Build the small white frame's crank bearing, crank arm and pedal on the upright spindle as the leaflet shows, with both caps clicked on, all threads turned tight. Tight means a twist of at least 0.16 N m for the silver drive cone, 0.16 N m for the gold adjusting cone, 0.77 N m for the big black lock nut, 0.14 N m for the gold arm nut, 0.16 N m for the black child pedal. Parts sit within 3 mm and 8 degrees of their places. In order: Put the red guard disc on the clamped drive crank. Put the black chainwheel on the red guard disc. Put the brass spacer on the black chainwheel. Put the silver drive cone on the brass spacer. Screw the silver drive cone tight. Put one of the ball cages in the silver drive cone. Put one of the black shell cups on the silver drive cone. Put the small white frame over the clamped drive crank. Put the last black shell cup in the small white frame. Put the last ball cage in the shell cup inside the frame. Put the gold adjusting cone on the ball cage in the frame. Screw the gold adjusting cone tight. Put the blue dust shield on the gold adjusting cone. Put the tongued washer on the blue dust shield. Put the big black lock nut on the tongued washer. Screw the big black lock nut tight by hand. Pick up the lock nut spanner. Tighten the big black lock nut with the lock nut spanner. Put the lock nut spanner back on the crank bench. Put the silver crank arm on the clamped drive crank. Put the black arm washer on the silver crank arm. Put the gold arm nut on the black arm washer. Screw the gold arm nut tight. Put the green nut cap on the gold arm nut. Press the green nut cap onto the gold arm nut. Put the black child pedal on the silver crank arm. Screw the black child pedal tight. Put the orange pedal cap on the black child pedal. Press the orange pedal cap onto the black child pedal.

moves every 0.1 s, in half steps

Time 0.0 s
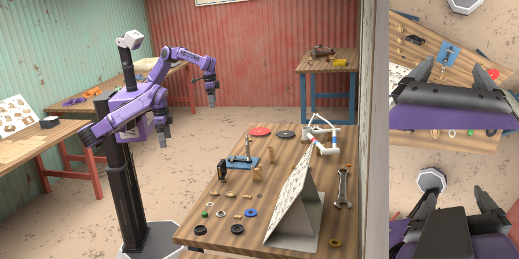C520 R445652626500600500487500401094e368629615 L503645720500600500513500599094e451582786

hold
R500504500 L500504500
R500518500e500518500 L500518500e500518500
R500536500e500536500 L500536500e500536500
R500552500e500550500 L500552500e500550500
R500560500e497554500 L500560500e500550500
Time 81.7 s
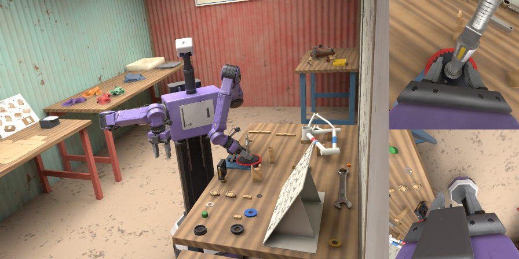C520 R436679646500600500407500537051e368640694 L545719706576564510513500401053e531608724

L494500511499376502500e528538466
L494502511499376502500e541538469
L493502510500376500500e551536473
L491500506502376501500e562530482
L490500503502384501500e569522492
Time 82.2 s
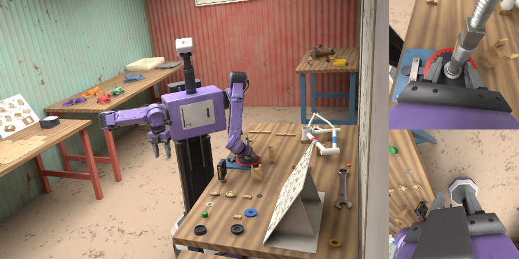C520 R436679646500600500407500537051e368640694 L544719707533564569591500458053e540616717

L492500501499396502500
L493502502500416500500
L494500501500432500500
L494502501500450500500
L496500499499464502500
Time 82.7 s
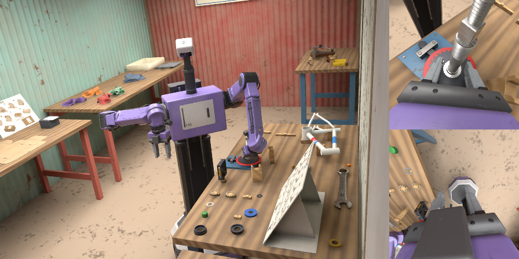C520 R436679646500600500407500537051e368640694 L542719707483565574597500523053e553618719

L497500500500480500500
L499500502500492500460
L500500500500498500460
L500500500500500500460
L503500500500502500490
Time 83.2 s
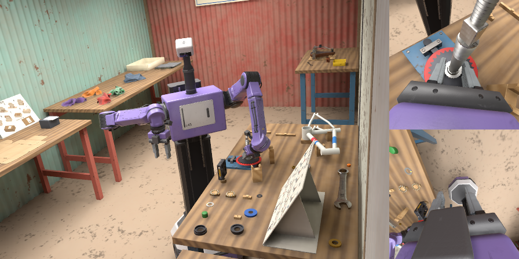C520 R436679646500600500407500537051e368640694 L542719707476565572595500532040e555618720

L503500500500504500490
L504500501500514500490
L504500501500530500500
L506500502500558500500
L509500502500584500500
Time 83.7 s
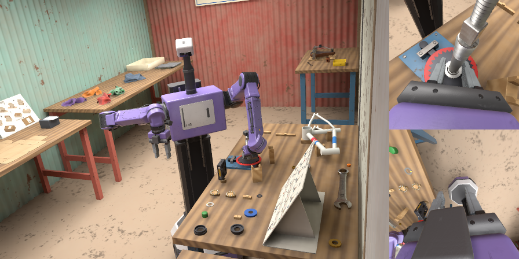C520 R436679646500600500407500537051e368640694 L542719708489565575599500514040e551618718

L510500500500600500500
L511500499500608500500e432486501
L510500497500608500500e438480508
L510500497500610500500e447474517
L508500496501608498500e475476516
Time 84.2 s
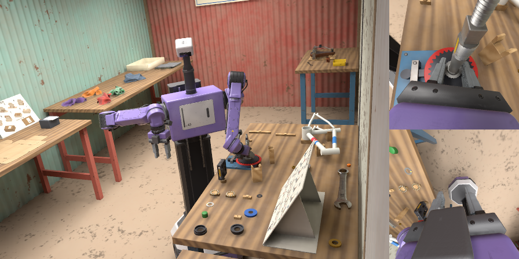C520 R436679646500600500407500537051e368640694 L544719707550565557576500435040e536614719

L506500495501608498500e491476518
L505500494501608498500e496472522
L505500494502608501500e492470527
L502500494502604501500e495470526
L501500496503598500500
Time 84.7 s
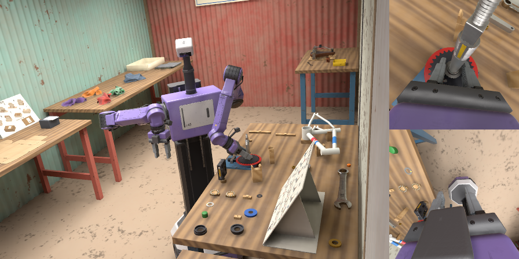C520 R436679647500600500407500537051e368640694 L545720705576564497497499400040e534608724

L500500497503576500500e507480518
L498500499503552500500
L499500502503524500500
hold
hold
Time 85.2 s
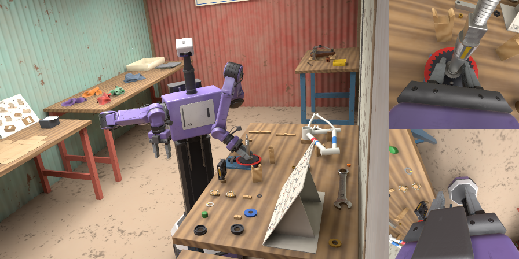C520 R436679646500600500407500537051e368640694 L545720704569564467458500409040e534605727

hold
L500500503502500501513
hold
hold
L502500501501498498500
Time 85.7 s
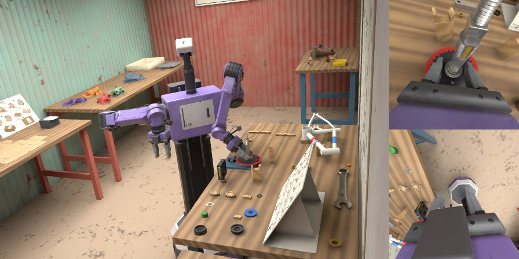C520 R436679646500600500407500537051e368640694 L545720704569565467457500409053e535605727

L502500501501488498500
L502500504500470500500
L502498504500442500500e494512488
L502498507500414500500
L501500508500392500500e501530473
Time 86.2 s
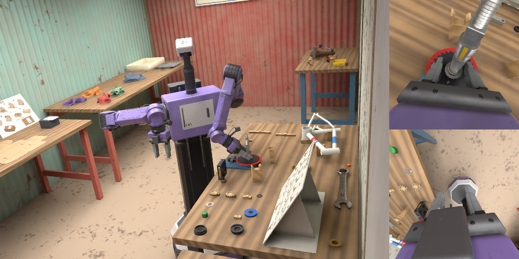C520 R436679647500600500407500537051e368640694 L545719705577564498498500400053e533607725

L498500509500380500500
L496500509500376500500e521538469
L493500510500376500500e533536473
L493500510500376500500e548534476
L492500507500376503500
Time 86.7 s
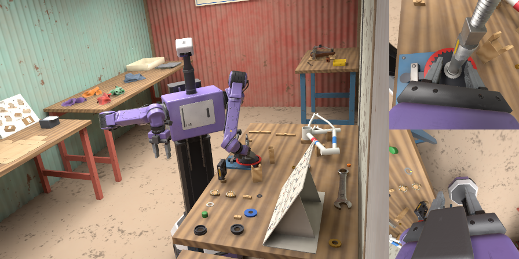C520 R436679646500600500407500537051e368640694 L544719707543564563583499444053e539615718

L491502506500380503500
L492502504500390500500
L492500501500406500500
L493500500500424500500
L494500501500442500500
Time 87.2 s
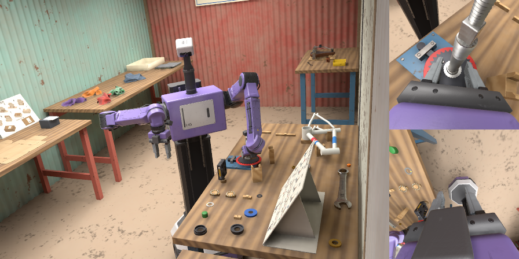C520 R436679646500600500407500537051e368640694 L542719707486565575598500518053e552618718

L497502500500456500500
L497500500499472502500
hold
L498500499500496500460
L500500500500500500460
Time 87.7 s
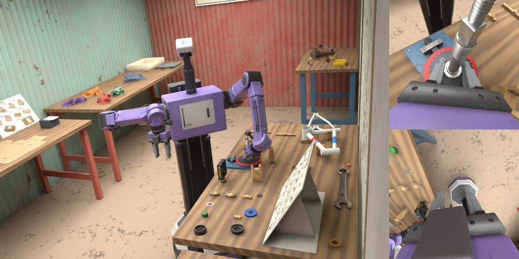C520 R436679646500600500407500537051e368640694 L542719707473565571594500535040e557618720

L500500500500500500460
L502500501500500500490
L503500502500508500490
L504500501500520500490
L506500502500544500500
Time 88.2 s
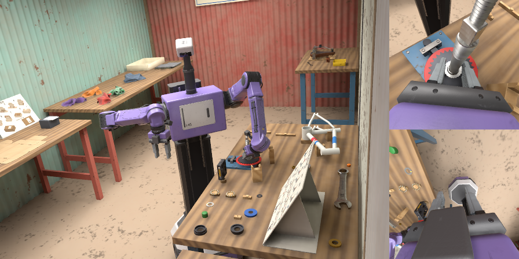C520 R436679646500600500407500537051e368640694 L542719707478565573596501528039e556618720

L508500503500570500500e454504485
L509500502500590500500e439500484
L510500500500602500500e432492491
L510500500500606500500e431486498
L510500497501606498500e440480507
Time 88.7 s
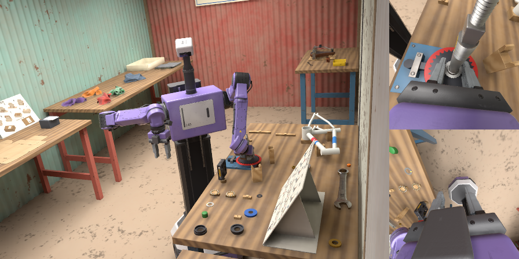C520 R436679646500600500407500537051e368640694 L544719707535565568589500454040e543617717

L510500497501606498500e446476514
L508500496501606498500e455472519
L506500495500606500500e463468525
L506500495500604500500e475468526
L505500494501602498500e482468527
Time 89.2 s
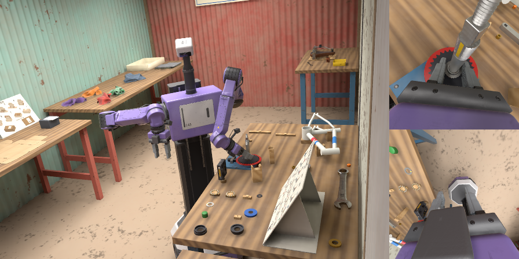C520 R436679647500600500407500537051e368640694 L545720706574565517523499403040e533610722

L502500494501600498500e489472527
L501500496503586500500
L500500497503562500500
L500500500503536500500
L502500501503516500500
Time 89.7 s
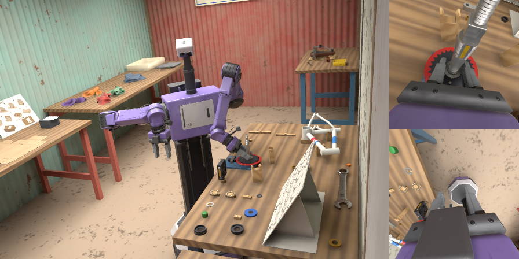C520 R436679646500600500407500537051e368640694 L545720704573564475468499405040e531605727

hold
hold
hold
L500500503503500500513
hold
hold
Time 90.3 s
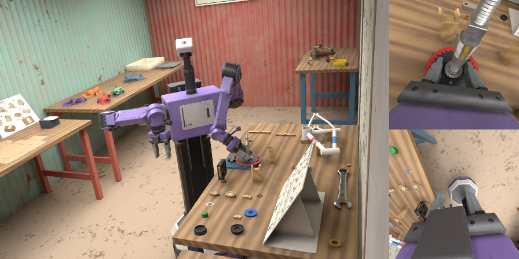C520 R436679646500600500407500537051e368640694 L545720705572564475467500405053e532605727

hold
L500500500500492500500
L502502501500482500500
L503502502500462500500
L504502505500438500500e502518481
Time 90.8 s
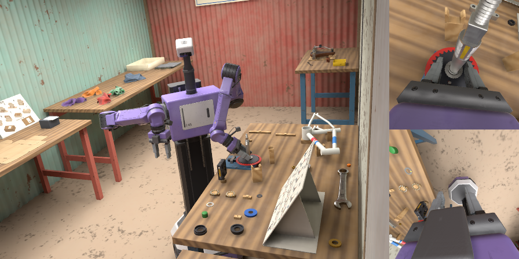C520 R436679647500600500407500537051e368640694 L545720705575564487483500401053e531606726

L501502506500420500500
L498504506500412500500
L498504506500422500500e508528476
L498504506500442500500
L499502504500464500500
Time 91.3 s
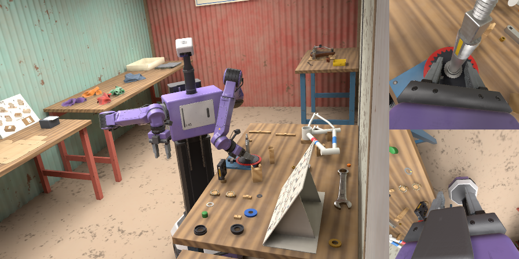C520 R436679646500600500407500537051e368640694 L545721706570564531540500408053e533611721

hold
L500500500500496500460
L500500500500500500460
L499500502500500500460
hold
L500500500500506500500
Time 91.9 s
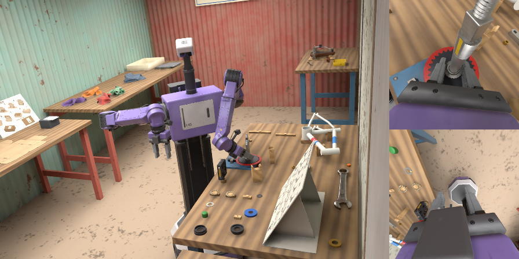C520 R436679646500600500407500537051e368640694 L545721706569564534544500410040e533612720

L500500500500518500500
L501500498500540500500
L501500496500566500500e491480518
L502500494500584500500
L499500494500590500500
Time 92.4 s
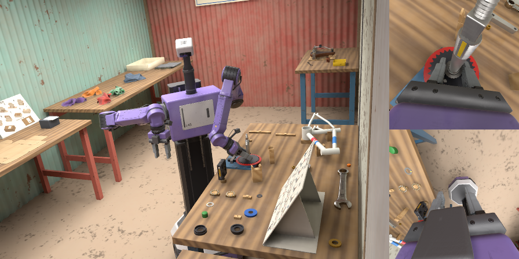C520 R436679646500600500407500537051e368640694 L545721705576564506508500400040e531609723

L498500496500580500500e496476522
L498500499500560500500
L497500500500538500500
hold
hold
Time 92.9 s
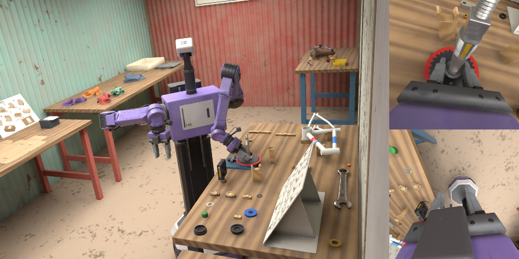C520 R436679646500600500407500537051e368640694 L545721704572564473465500406040e530606727

hold
L499500504502502501513
hold
hold
hold
L501500498500498500500
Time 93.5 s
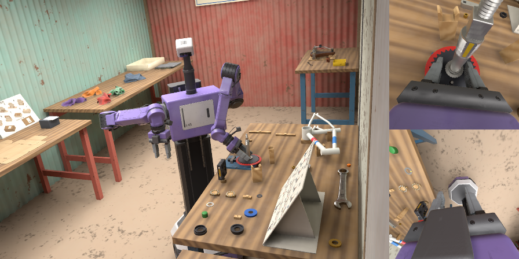C520 R436679647500600500407500537051e368640694 L545721705571565473465500407053e531605727

L501500498498488499500
L502500501498474499500
L502500504500450500500
L501500506500428500500e519524475
L498500506500416500500e536532467
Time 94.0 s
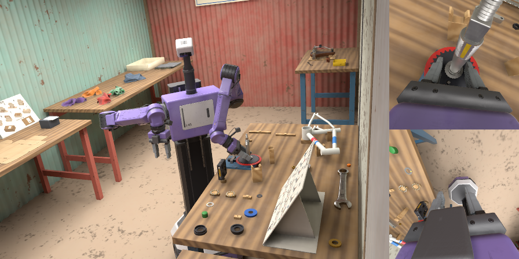C520 R436679647500600500407500537051e368640694 L545720705576564494492500400053e531608725

L500500507500414500500
L501502506502432501500
L499500504500452500500
L498500503500476500500
L499500502500490500460
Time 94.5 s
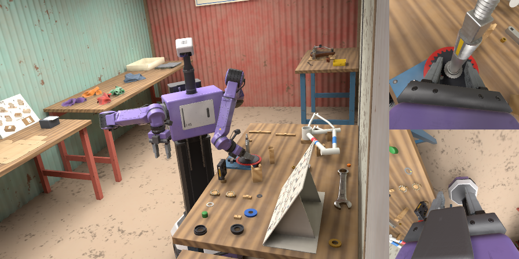C520 R436679646500600500407500537051e368640694 L545721706570564531540500409053e535612720

L500500500500498500460
L502500501500500500460
hold
L502500501500502500500
L500500500500514500500e503496502
L501500498500530500500
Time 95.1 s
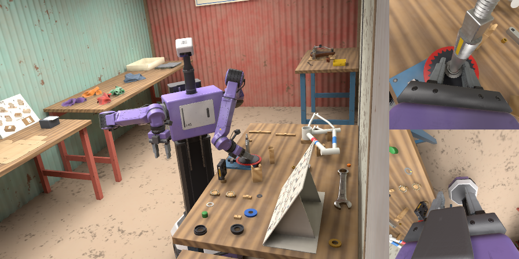C520 R436679646500600500407500537051e368640694 L545721706570564531541500409040e535612720

L501500498500540500500
L501500498500540500500
L498500499502530501500
hold
hold
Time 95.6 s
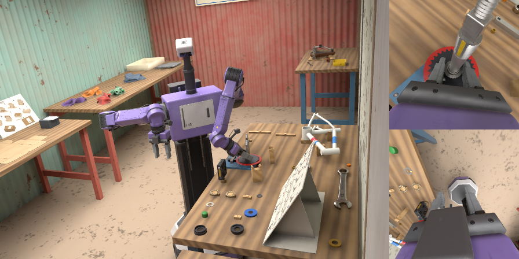C520 R436679646500600500407500537051e368640694 L545721706575564514518500402042e534610722

hold
L499500502500504500500
L499500502500504500511
hold
hold
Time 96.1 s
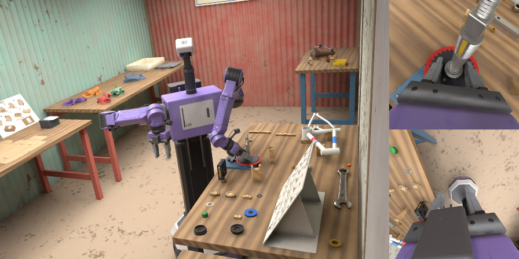C520 R436679646500600500407500537051e368640694 L545721706575564513516500401053e534610722

hold
R508506499504504498510 L497496498
R522516497511514496500 L488488499
R548536494521528489500 L474476495
R578558490533546480500 L455464493e486484515
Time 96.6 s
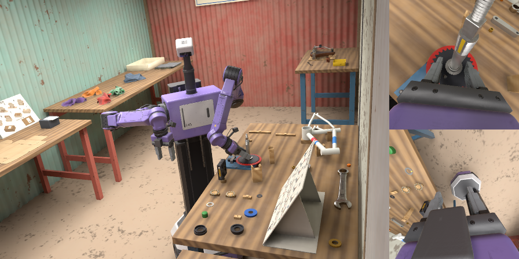C520 R442683646505599509412500547061e371639691 L542718705575565512516500401053e533609723

R603576483540560470500 L451456482500500503500
R620586478542570464500e550542455 L459454468499502504500
R625588475540572458500e538556464 L486460446499504512500
R629588473536574452500e524566475 L518468421497506518500
R629584470530572447500e515570484 L551478400497508523500
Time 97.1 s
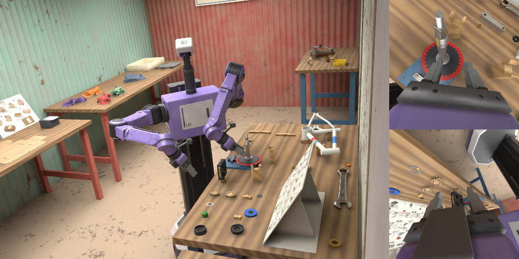C520 R469703641545585526450499587061e381649682 L537708694570571509513500401053e536605726

R625580465523572444500e506574492 L570484392497508528500e564508501
R606566467515562451500e502566497 L581486401497510530500e617518511
R575548474508546463500 L588482418497512530500e633524521
R544526486503528477500 L596482450497512530500e642526538
R523510493500514487500 L604482476497510528500e623518559
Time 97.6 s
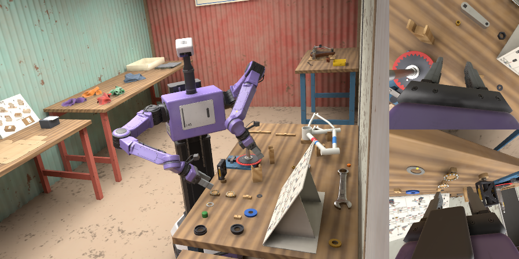C520 R488715635575565511486499599061e383662681 L557705675552586503505501400053e563609730

L608478504497510528500e622516581
R500500500 L611478527498510526500e620520600
L612478541499510527500e615530613
L615478547499508527500e601542618
L615478547502508527500e587552617
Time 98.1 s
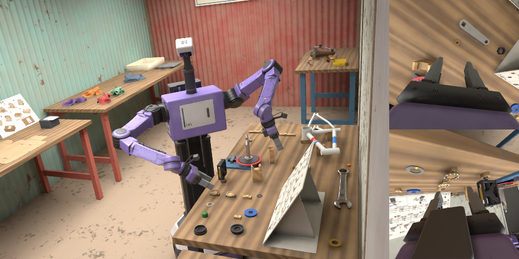C520 R489715635576564510487500599061e383662681 L581700681533594499498500400053e590615753

L613476546502508527500e572562610
L612476548502510527500e557566599
L614476549502510527500e546568588
L614478549503508525500e533564568
L610478547505508524500
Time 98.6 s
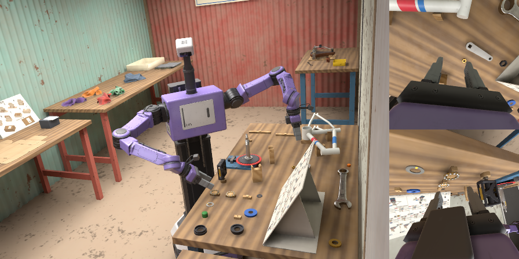C520 R489715635576564510487500599061e383662681 L609694693509600499489500401053e604631776

L594480539504506521500
L568482529503506515500
L541488519
L520494507502502504500
L506498502
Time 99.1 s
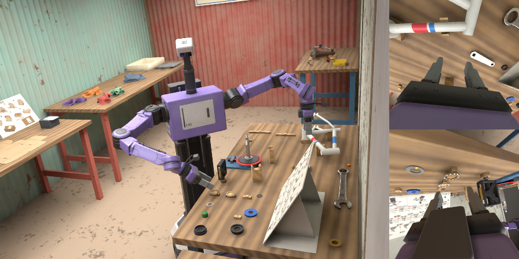C520 R489715635576564510487500599061e383663681 L622691698499600500486500401053e606636780

hold
hold
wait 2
L498498499
hold
hold
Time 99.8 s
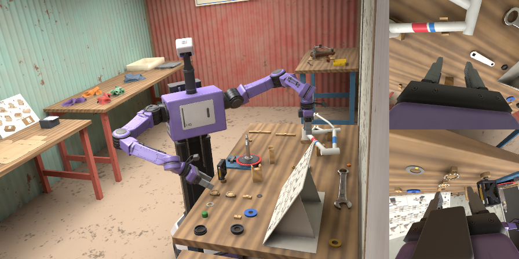C520 R489715635576564510487500599061e383662681 L621691698499600500486500401053e605636780

hold
R502504501
R506512502
R512524501
R517534501
R519538502
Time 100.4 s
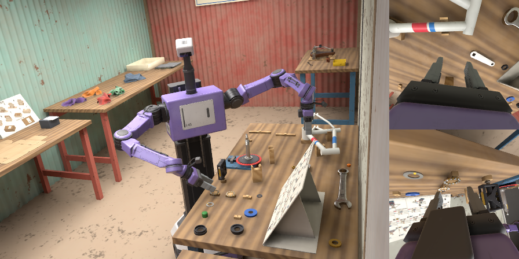C520 R491720635576564510487500599061e385664680 L621691698499600500486500401053e605636780

R519538502
R514530501
R510520500
R504512501
hold
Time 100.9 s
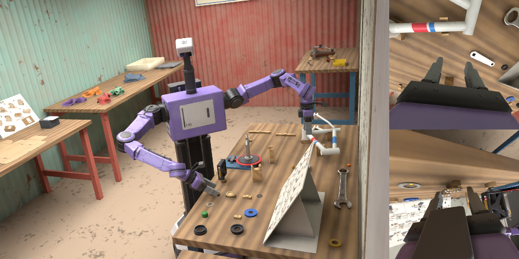C520 R494726635576564510487500599061e388667679 L621691698499600500486500401053e605636780

hold
hold
R500498500500500500460
R498498499500500500460
R500500500500500500460
R500500500500500500490
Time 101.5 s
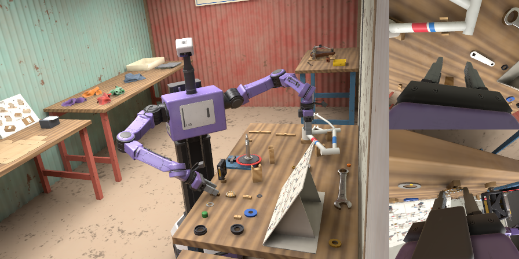C520 R494726635576564510487500599043e388667679 L621691698499600500486500401053e605636780

R500500500500500500490
R500500500500500500490
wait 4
R500486500
R504472501
R524454505500492500500e513486493
R550444513500482500500e538486484
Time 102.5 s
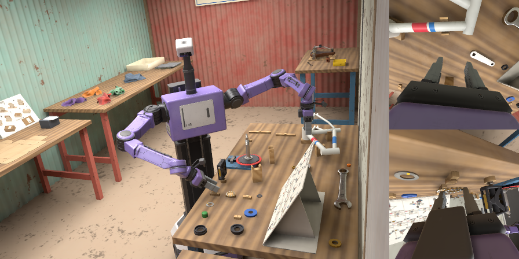C520 R496720636576564512484500599043e388665678 L621691698499600500486500401053e605636780

R585438524499468502500e577492471
R608438537500458500500
R609438555500452500500
R594438574500452500500
R574434594498452499500
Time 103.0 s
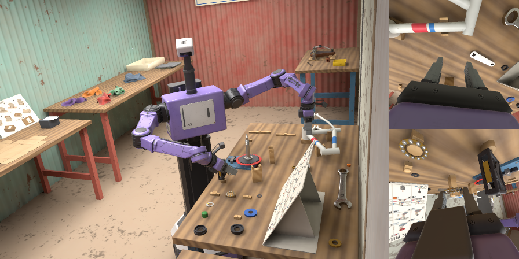C520 R518706648567565537452500588043e409661673 L622691698499600500486500401053e605635780

R560434609498454499500e559476495
R550432616500454500500e554480498
R547434619502452501500
R547432619500452500500
R547436619500452500500
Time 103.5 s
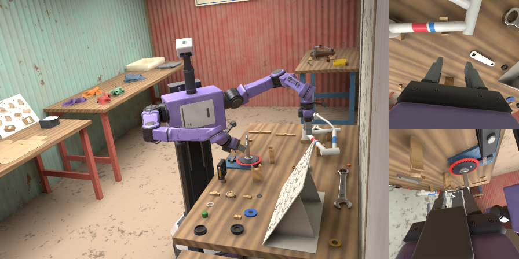C520 R530690675548565559423500563043e424655672 L621691698499600500486500401053e605636780

R544436614500454500500e577472514
R541440604501458498500e578478517
R531452581501468498500e566484515
R522466554500478500500e547486514
R511484529500488500500
